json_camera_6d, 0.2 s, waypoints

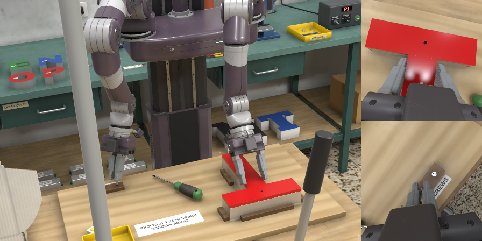R -200 169 1713, -12 99 9, -90 -14 42, 9. L 212 167 1633, 22 97 -11, -95 19 -25, 58. Base. Camera 1854, -5 -89 -46
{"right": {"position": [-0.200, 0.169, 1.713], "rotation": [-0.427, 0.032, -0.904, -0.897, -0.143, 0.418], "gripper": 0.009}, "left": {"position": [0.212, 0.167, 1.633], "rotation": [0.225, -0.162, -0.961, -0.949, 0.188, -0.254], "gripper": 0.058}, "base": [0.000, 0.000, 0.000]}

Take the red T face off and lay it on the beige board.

{"right": {"position": [-0.202, 0.168, 1.712], "rotation": [-0.605, 0.082, -0.792, -0.784, -0.238, 0.574], "gripper": 0.000}, "left": {"position": [0.212, 0.169, 1.633], "rotation": [0.217, -0.150, -0.965, -0.952, 0.186, -0.243], "gripper": 0.047}, "base": [0.000, 0.000, 0.000]}
